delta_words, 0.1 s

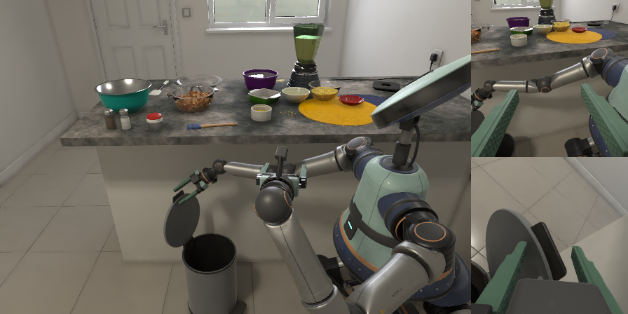R -259 831 1163, -81 57 -12, -42 -44 79, 57. L 120 418 699, 24 22 95, 97 -8 -23, 80. Camera 1434, -1 48 88, 100 1 0

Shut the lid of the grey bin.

R right 6 near 3 tipaway 1 L right 0
